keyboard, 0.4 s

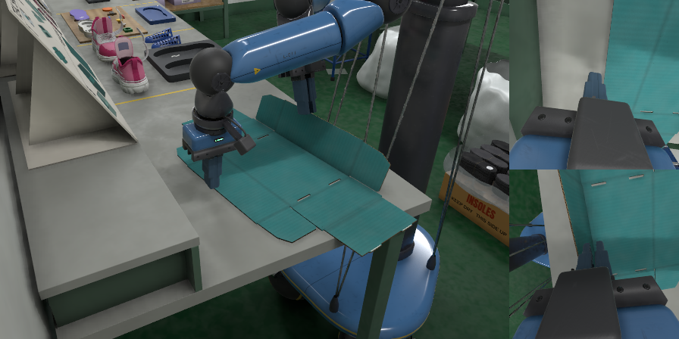R 114 450 904, 16 93 -33, -78 -9 -61, 9. L -79 507 717, -7 99 8, 86 2 51, 0. Base. Camera 558, 0 56 83, 100 0 0

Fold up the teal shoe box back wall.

R> a27 f72 s20 k1 l5 x9 L> d1 f14 w2 k3 l2
